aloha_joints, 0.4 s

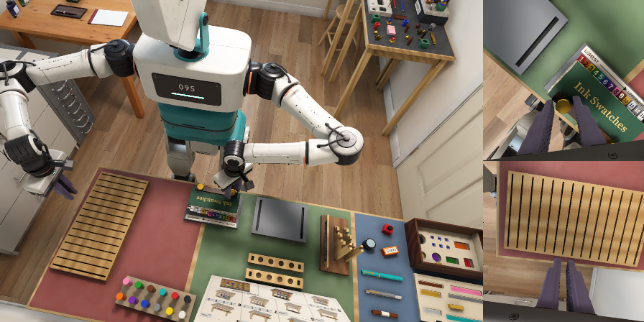R joints 84 67 -81 107 -92 94 -47, 433 -341 156, 0 0 -100, 100 -5 0, 10. L joints 96 48 -112 137 -100 75 139, 294 172 85, 0 0 -100, 77 -64 0, 33. Torso joints 385. Base. Camera 743 226 1032, -53 -4 -85, -16 99 5
[1.679, 0.845, -1.962, 2.386, -1.749, 1.303, 2.433, 0.26, 1.460, 1.164, -1.417, 1.864, -1.597, 1.633, -0.828, 0.08, 0.385, 0.000, 0.000, 0.000]

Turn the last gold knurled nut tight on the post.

[1.663, 0.850, -1.945, 2.387, -1.754, 1.314, 2.616, 0.00, 1.461, 1.163, -1.417, 1.864, -1.597, 1.633, -0.828, 0.08, 0.385, 0.000, 0.000, 0.000]
